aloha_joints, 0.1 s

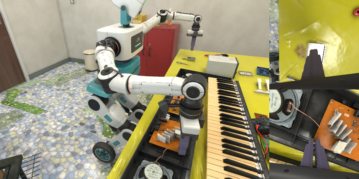R joints 79 59 -64 57 -104 101 164, 519 -541 36, 0 0 -100, -19 98 0, 6. L joints -43 120 26 59 119 -84 89, 459 601 94, 0 0 -100, 97 25 0, 0. Torso joints 192. Base. Camera 506 -974 516, -32 81 -50, 93 36 0
[-0.756, 2.091, 0.460, 1.023, 2.079, -1.472, 1.560, 0.00, 1.385, 1.024, -1.115, 0.989, -1.820, 1.757, 2.868, 0.05, 0.192, 0.000, 0.000, 0.000]

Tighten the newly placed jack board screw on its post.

[-0.756, 2.091, 0.460, 1.023, 2.079, -1.472, 1.560, 0.00, 1.386, 1.018, -1.112, 0.973, -1.818, 1.761, 2.902, 0.05, 0.192, 0.000, 0.000, 0.000]
